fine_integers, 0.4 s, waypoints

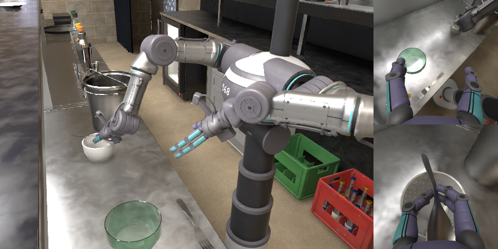R 442 -250 926, 39 -71 -58, -80 -58 17, 1, tips 0 -7 96, 8 6 96, -8 3 95. L 305 145 1107, 48 -60 -64, -73 -68 9, 83, tips 0 50 96, 8 -49 97, -8 -49 97. Camera 522 643 1421, -35 -81 -46, -92 39 1
44237,-25013,92590,21784,-9924,9862,52,0,-708,9600,760,612,9643,-760,336,9511,30457,14451,110702,23320,-9563,10386,8320,0,5004,9598,760,-4936,9670,-760,-4936,9670

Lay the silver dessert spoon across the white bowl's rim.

44250,-25034,92588,21785,-9929,9863,2301,0,-2016,9539,760,1814,9647,-760,1664,9610,30461,14444,110706,23320,-9566,10390,8320,0,5004,9598,760,-4936,9669,-760,-4936,9669
